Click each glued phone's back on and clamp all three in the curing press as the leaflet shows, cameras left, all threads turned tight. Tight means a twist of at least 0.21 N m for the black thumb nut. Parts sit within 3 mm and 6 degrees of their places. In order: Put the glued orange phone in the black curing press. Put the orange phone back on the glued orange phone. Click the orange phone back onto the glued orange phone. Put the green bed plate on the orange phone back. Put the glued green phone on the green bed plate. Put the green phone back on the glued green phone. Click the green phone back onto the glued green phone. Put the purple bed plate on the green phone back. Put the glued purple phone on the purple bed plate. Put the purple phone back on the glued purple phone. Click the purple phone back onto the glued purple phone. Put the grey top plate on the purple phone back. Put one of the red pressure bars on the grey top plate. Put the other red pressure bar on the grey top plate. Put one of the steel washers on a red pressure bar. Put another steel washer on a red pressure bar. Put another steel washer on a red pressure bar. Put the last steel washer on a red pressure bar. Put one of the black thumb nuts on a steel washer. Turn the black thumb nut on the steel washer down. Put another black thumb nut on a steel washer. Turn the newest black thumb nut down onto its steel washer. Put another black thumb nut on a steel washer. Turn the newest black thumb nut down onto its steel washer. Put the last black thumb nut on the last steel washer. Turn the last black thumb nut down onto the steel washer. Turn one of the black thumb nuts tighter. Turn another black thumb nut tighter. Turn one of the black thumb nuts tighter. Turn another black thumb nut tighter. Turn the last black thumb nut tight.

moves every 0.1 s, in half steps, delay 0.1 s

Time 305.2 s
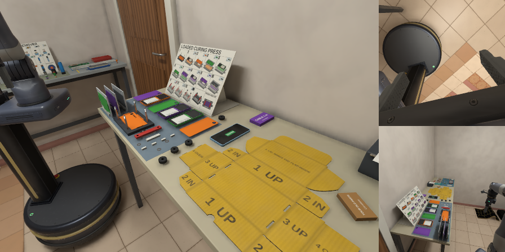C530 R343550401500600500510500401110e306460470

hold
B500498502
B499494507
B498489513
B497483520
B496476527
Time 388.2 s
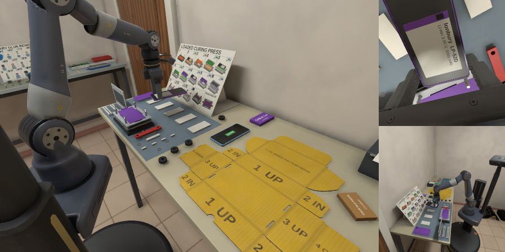C530 R460583457500600500536500407074e416487398

R440500481500576500500
R440498481500576500500
R439498480500576500500
R440500478500574500500
R439500480500576500500
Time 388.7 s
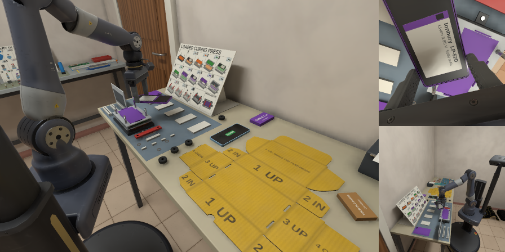C530 R445583452501600500473500404074e407483390

R440500481500574500500
R452512483500562500500
R463530487500548500500
R480548493500528500500
R494554498
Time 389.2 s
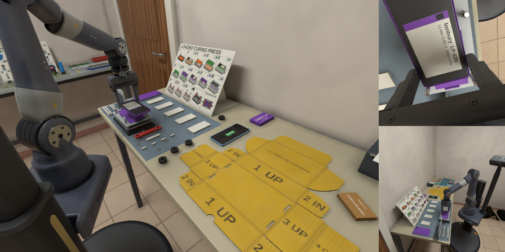C530 R431588448500600500421500439074e402481385

R501536498
R501512498
hold
hold
R502508501
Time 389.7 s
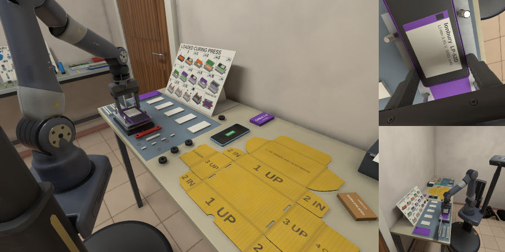C530 R430595448500600500420500440074e404482389

R503518500
R501518498
R500512500
R500506500
hold
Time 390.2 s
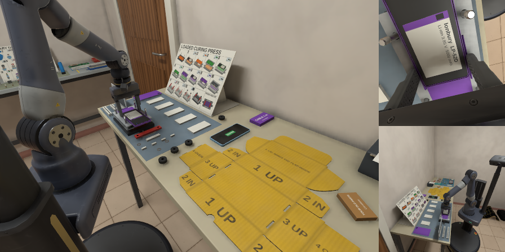C530 R431598448501600499420500440074e405483391

hold
R503500500502500501500
hold
R500500500
R494500500
R497500500
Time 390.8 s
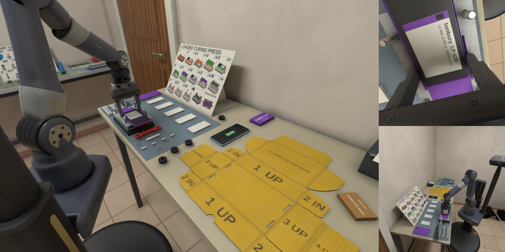C530 R431598448501600500420501440074e405483391

R501502498
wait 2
R500502497
hold
R500500500
R500500503
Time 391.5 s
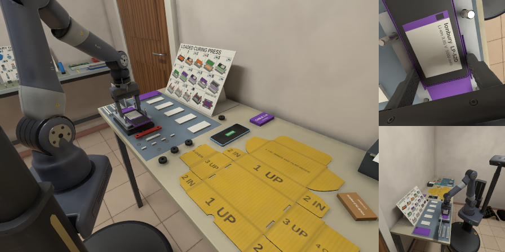C530 R430598448501600500420501440074e404483391

R502502501
R501502498
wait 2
R501502496
hold
R498500499
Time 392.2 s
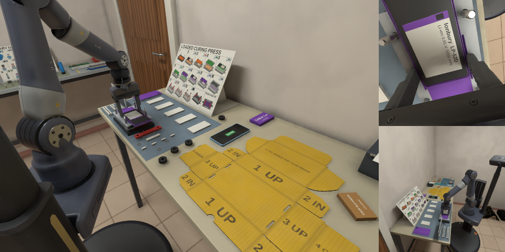C530 R431598448501600500420501440074e405483391

R497500503
R499502502
R501502498
hold
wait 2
R501502498500500500510
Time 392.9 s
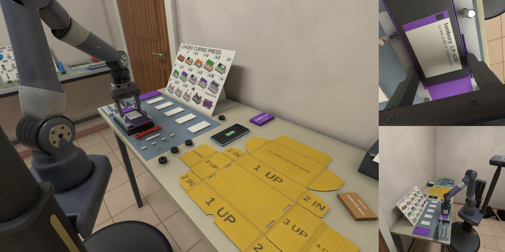C530 R430598448501600500420501440074e405483391

hold
hold
hold
R505500491
R517498477498500499500
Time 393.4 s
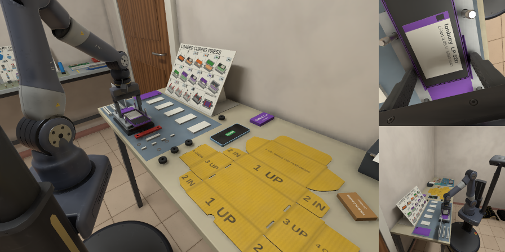C530 R431599448501600500420501440084e405483392

R526498467
R525498464496500499500
R520498473
R510500488498500499500
hold
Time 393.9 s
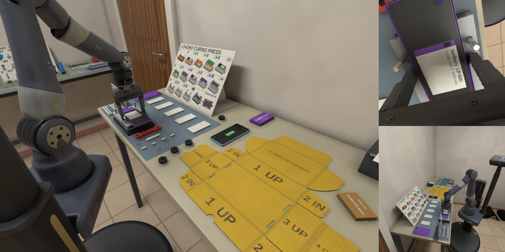C530 R435598441502600498420500440084e405482388

hold
R498500499500500500493
hold
hold
R500498500500500500493
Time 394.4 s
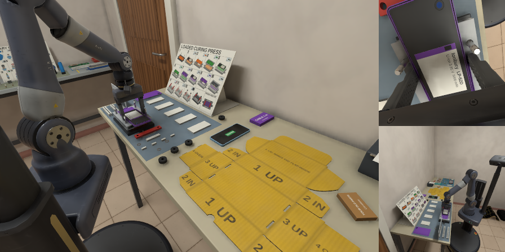C530 R436598440502600498420501440077e405482388

hold
R500498500500500500493
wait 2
R501454498500498500504
R500412500500492500500
R499422502500466500500
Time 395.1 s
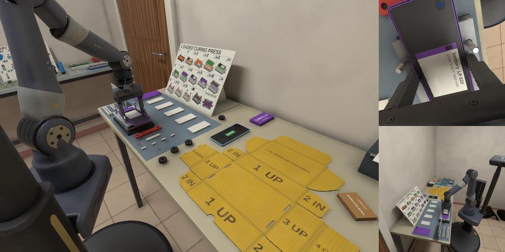C530 R436595440502600498420500440074e404482386

R497454503500436500500
R497480503499420502500
R496494505499418502500
R498500506500416503500
R498500506500416503500
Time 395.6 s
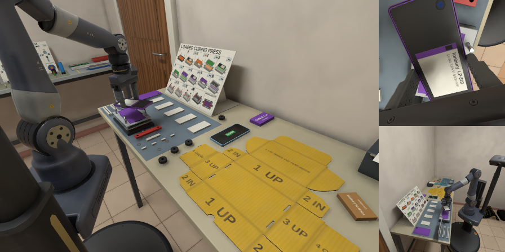C530 R435583441502600499465500406074e400480379

R497500503502418501500
R496498505500414500500
R496498505500416500500
R496500505499418502500
R497500503499416502500
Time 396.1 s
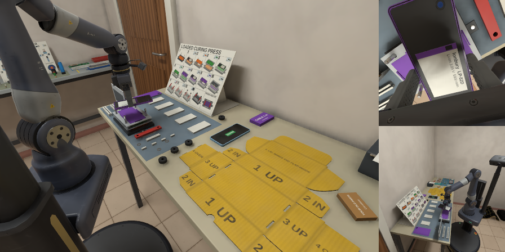C530 R434583442501600500542500409074e400480379

R497498503500416500500
R497498503500416500500
R496498505500416500500
R496500505500416500500
R497500503500418500500
